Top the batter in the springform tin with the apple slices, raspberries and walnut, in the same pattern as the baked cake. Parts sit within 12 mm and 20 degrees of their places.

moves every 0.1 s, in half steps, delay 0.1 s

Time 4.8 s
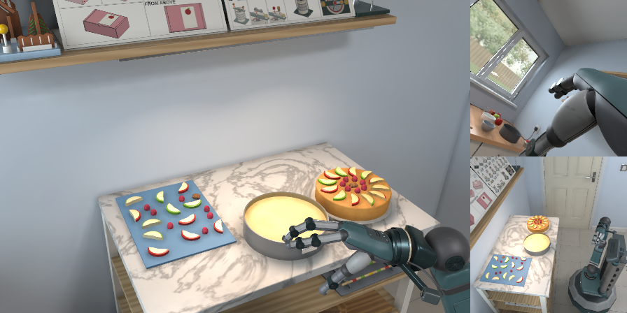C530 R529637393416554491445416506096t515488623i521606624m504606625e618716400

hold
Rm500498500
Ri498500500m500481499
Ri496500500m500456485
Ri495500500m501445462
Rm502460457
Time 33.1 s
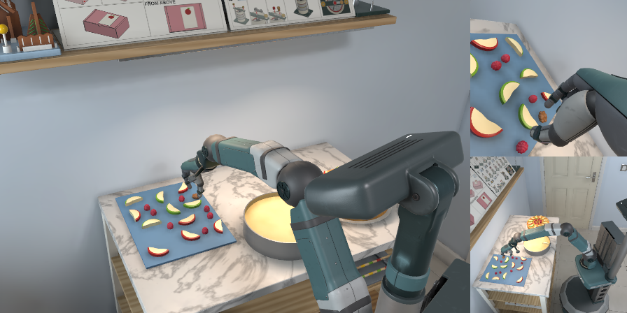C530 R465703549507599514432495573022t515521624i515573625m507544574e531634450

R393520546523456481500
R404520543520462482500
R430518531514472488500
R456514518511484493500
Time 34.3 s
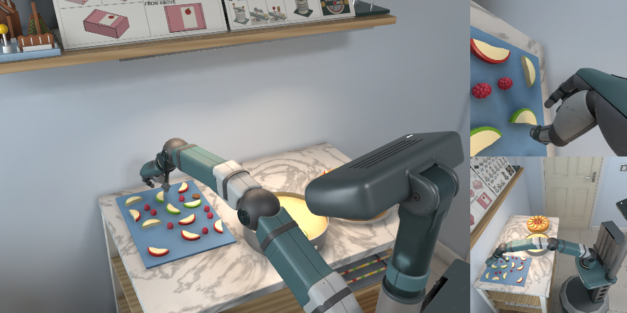C530 R438712563516591537409499540022t515521624i515573625m507544574e513661465

R500528500
R500518500
hold
hold
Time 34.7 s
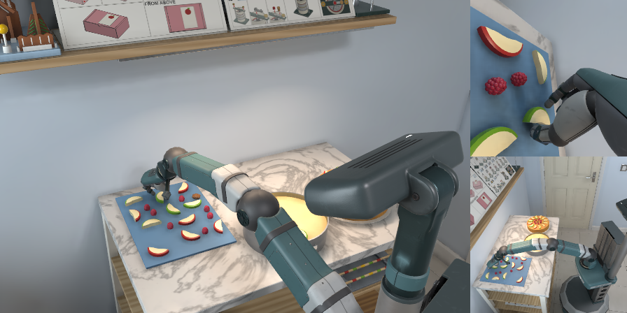C530 R438719563516591537409499540022t515521624i515573625m507544574e512662465

R500500500t500506500i500494500
Rt500502500i500497500
Rt500505499i500496499m500500498
Rt500505500i500495500m499500500
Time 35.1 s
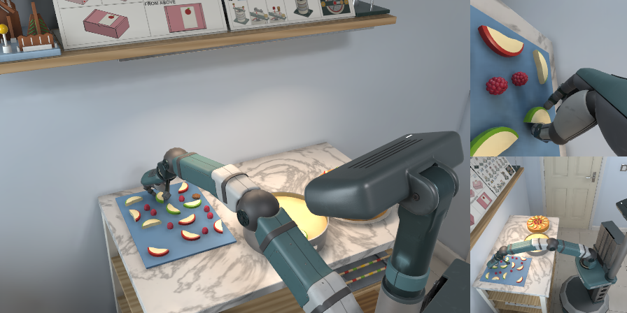C530 R438719563516591537409499540017t515524624i515569625m507544574e512662465

Rt500504500i500496500m500500501
Rt500503500i500496500
R500502500t500501499i500498499
Rt500503499i500497499m500500497
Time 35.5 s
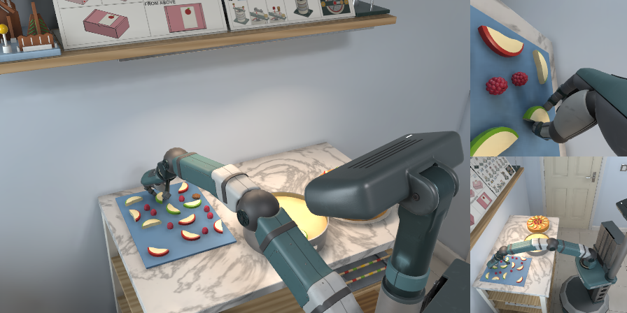C530 R438719563516591537409499540013t515527624i515566625m507544574e512662465

Rt500504499i501496499
R500500500m500500497
Rm500500497
Rm500500497
hold
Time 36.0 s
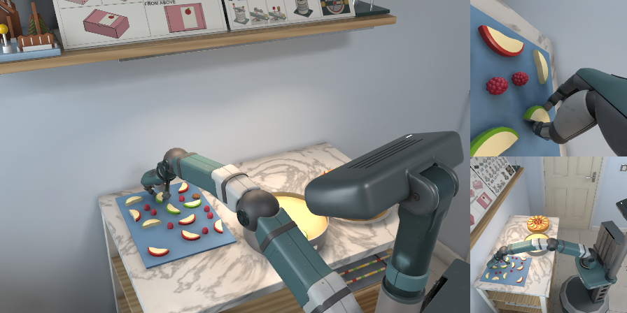C530 R438719563516591537409499540012t515528624i516566625m507544570e512662465

R500498500
R500488500
R505474499
R528456496500502500500
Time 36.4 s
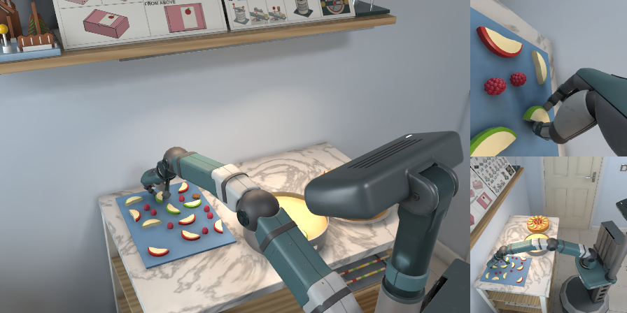C530 R438718563516591537409499540012t515528624i516566625m507544569e512662465

R555444491500506500500
R586448484498508499500
R607460480499510497500
R619470480499512497500
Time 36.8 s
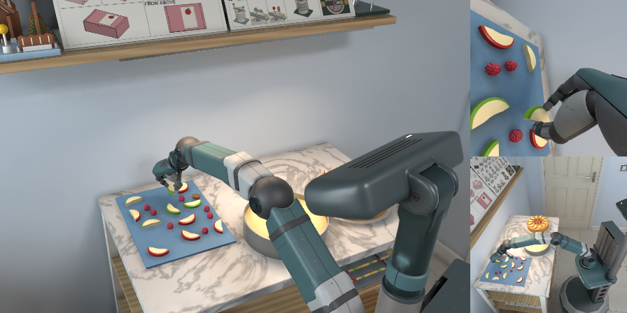C530 R452707560518591537410500544012t515528624i516566625m507544569e519650461

R620476478498512496500
R622482479498514496500
R623486480498514496500
R623488480498516496500
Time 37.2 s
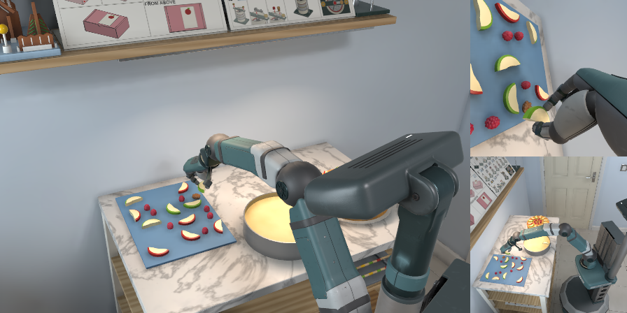C530 R477703556522591535415501552012t515528624i516566625m507544569e532635451

R623490480498516496500
R625490481498518496500
R627492483498518496500
R627494483498518496500
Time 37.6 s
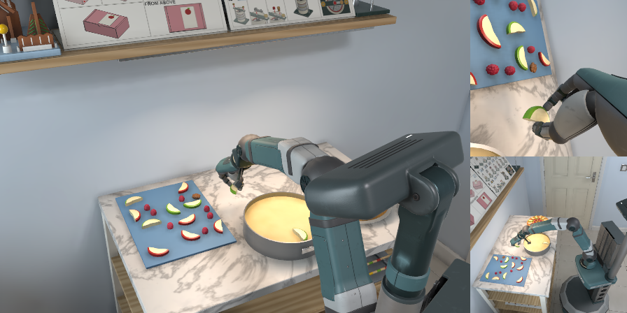C530 R502701551528591531422503562012t515528624i516566625m507544569e543626442

R625494481498520496500
R627494483497520498500
R627496483497522498500
R620498483498520496500
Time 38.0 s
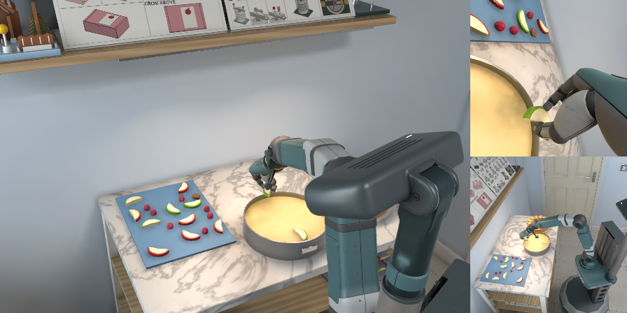C530 R528699546533591525431505572012t515528624i516566625m507544569e552621434

R607500485499518497500
R581502490499514497500
R551504496498510499500
R528502500
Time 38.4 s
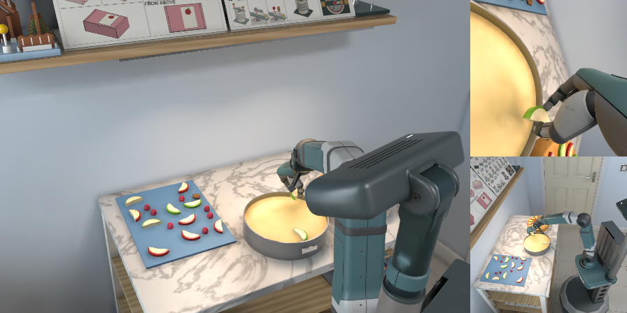C530 R547700543536591520440506580012t515528624i516566625m507544569e556619428

R512500500
hold
hold
Rt502503500i500497500
